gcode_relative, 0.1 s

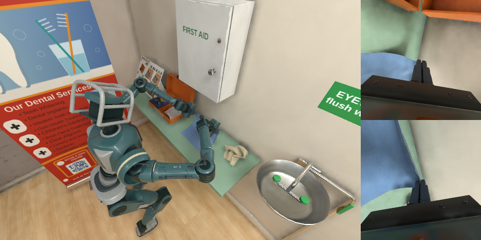R 623 -200 107, 70 0 -71, 71 0 70, 2. L 622 30 108, 71 0 -71, 71 0 71, 1. Base. Camera -4 -684 935, 41 60 -69, 81 -59 -4

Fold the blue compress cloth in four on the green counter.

T1 G91 G1 X0.0 Y0.0 Z0.0 A0.0 B0.0 C0.0 S0.0
T2 G91 G1 X0.0 Y0.0 Z0.0 A0.0 B0.0 C0.0 S0.0
